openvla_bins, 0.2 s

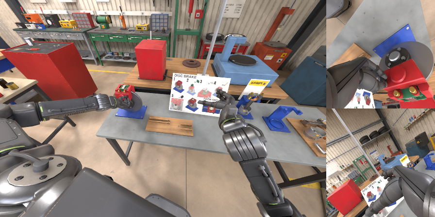R 178 -45 412, -51 -44 74, 84 -45 31, 81, tips 13 -10 103, 18 89 104, 3 90 105, -11 90 102, -24 88 86. L -238 -66 699, 16 -65 74, -32 -75 -58, 4, tips 13 -30 104, 21 -44 106, 5 -49 106, -9 -36 47, -18 -35 43. Base. Camera 1458, 0 -69 -72

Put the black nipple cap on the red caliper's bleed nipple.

128 128 128 128 128 128 255 128 128 128 128 128 128 128 128 128 128 128 128 128 128 128 128 128 128 128 128 128 20 129 130 128 128 126 128 128 126 127 128 128 128 128 128 128 128 128 128
